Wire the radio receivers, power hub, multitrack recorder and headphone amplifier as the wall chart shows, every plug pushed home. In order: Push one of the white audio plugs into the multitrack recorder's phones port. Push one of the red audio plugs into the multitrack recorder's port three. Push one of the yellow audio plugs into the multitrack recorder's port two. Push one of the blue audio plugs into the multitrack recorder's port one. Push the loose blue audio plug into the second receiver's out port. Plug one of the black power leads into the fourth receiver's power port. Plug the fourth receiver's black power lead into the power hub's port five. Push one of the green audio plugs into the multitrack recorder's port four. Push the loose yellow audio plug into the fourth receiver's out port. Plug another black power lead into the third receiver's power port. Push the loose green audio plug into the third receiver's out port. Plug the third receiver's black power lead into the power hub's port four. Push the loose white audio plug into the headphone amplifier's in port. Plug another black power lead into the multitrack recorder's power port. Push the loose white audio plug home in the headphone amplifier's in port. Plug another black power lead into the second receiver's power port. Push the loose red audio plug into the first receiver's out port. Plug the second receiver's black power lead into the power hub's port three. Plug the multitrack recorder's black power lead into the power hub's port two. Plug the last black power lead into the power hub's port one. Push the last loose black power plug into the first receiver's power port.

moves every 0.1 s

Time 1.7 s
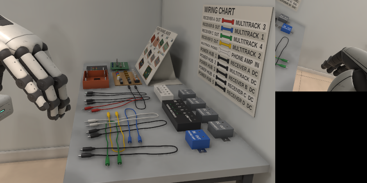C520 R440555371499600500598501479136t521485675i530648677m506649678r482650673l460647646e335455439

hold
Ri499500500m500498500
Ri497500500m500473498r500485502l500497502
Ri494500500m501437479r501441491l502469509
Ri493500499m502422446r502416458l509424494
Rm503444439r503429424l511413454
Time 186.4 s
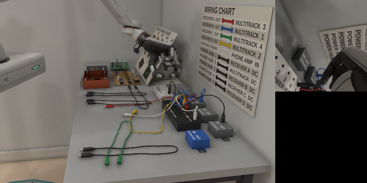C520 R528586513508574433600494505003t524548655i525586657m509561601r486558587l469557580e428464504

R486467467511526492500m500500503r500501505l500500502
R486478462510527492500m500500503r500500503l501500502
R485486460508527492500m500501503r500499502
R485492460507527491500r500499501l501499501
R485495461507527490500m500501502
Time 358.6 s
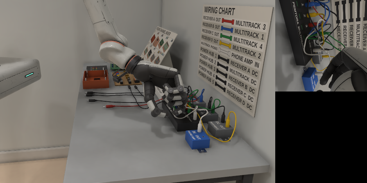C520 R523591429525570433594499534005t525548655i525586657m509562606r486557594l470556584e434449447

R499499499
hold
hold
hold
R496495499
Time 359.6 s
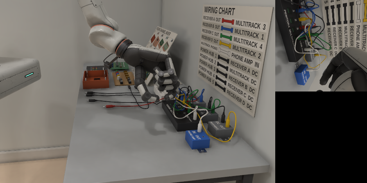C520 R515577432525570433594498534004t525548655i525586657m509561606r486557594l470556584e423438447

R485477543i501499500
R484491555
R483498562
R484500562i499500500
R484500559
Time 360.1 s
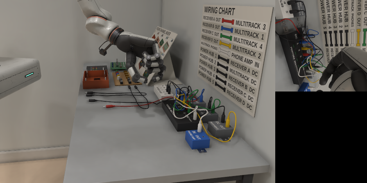C520 R507573462525569432594499533004t525548655i526585657m509562606r486557594l470556584e414436459

R485500554
R487500545501500501500
R490500535
R494499522
R496499512
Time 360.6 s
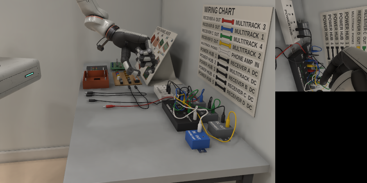C520 R502573481524570433594499533004t525548654i525585657m509562606r486557594l470556584e412439470

hold
hold
hold
B498504500
B494515500
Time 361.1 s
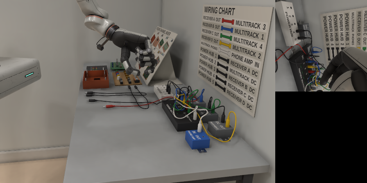C520 R502573483524570433594500533004t525548654i525585657m509562606r486557594l470556584e411439471

R499500501 B488530500
B483542500
B481547500
B481546500
B485537500
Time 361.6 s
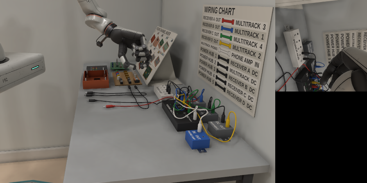C520 R498573506524570433594500534004t525548654i525585657m509562606r486557594l470556584e407439494

Ri501500500 B490525500
B496510501
hold
Ri499500500
hold
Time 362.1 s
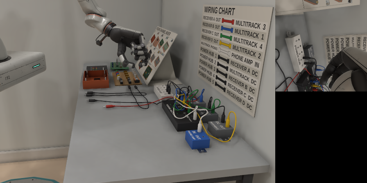C520 R496573512524570433594499534004t525548655i526585657m509562606r486557594l470556584e406439500

hold
hold
hold
hold
R499499501499501502500
R500499503498503505500
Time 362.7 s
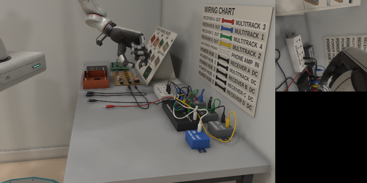C520 R496573512524570433594500533004t525548655i525585657m509562606r486557594l470556584e406439501

R500499507496505509500
R500499510495507513500
R500499512495508517500
R501499512496509521500
R501499512497508523500
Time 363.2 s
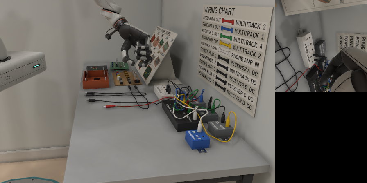C520 R495573517495566425594529519004t525548655i525585657m509562606r486557594l470556584e412446505

R501500512499508525500
R501500511502508526500
R501501511505508527500
R501502510508507527500
R501503509510507527500
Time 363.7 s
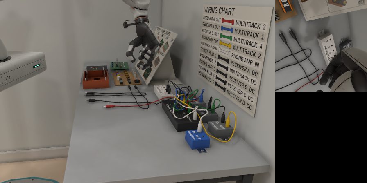C520 R494573525454556431571570510004t525548655i525585657m509562606r486557594l470556584e427463508

R500503507514507525500
R499505506517507523500
R500505505519507521500
R500507504521507519500
R499508502524508516500
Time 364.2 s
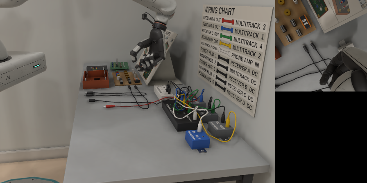C520 R493576531426549454538587531004t525548655i525585657m509562606r486557594l470556584e442484501

R498509501526509512500
R498509500527510507500
R498510499527512504500
R498509499527513499500
R498510498526514495500
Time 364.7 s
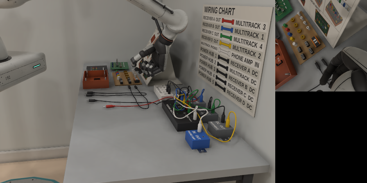C520 R491581535415552493536567565004t525548655i525585657m509562606r486557594l470556584e446482487

R496510497524516491500i501500500
R495511497522517488500
R494510497518517485500
R493511497514518483500i499499500
R493510498509518483500
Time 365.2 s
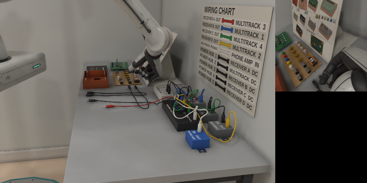C520 R491588538434565538566527570004t525548655i526585657m509562606r486557594l470556584e442466476

R492510499506516484500
R492509500503515485500
R492509500500515486500
R491509502498514486500
R491509502497513488500
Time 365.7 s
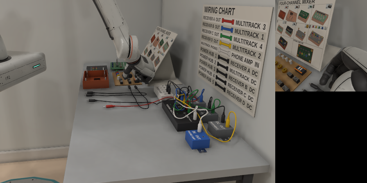C520 R490593540467577555587501549004t525548655i525585657m509562606r486557594l470556584e435456476

R491509503496513489500
R492509504494513489500
R491510505492512490500
R491510506492512492500
R492511507492511493500
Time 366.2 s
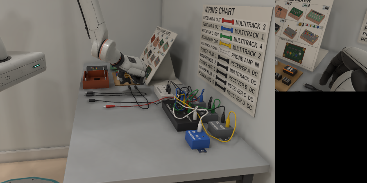C520 R490598542494586551595489531004t525548655i525585657m509562606r486557594l470556584e430452485

R493512507493508495500
R493511506494505497500
R495508504
R496504502
hold
